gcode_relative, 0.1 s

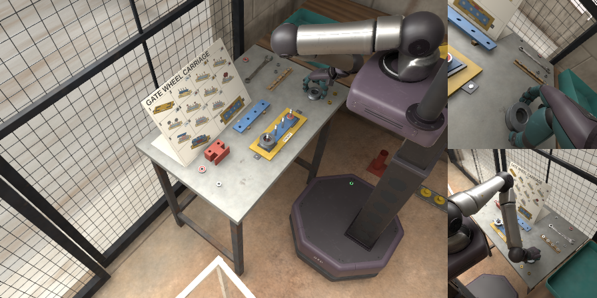R 360 -112 820, 0 0 -100, 100 0 0, 62, tips 16 8 124, 23 85 125, 6 86 126, -10 40 66, -21 39 60. Base. Camera -75 898 1883, 42 -42 -81, -76 -65 -6

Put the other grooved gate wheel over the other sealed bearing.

G91 G1 X0.0 Y0.0 Z0.0 A0.0 B0.0 C0.0 S41.7
M100 (thumb) 0.0 3.8 0.1
M100 (index) 0.0 -4.7 0.0
M100 (middle) 0.0 -4.6 0.0
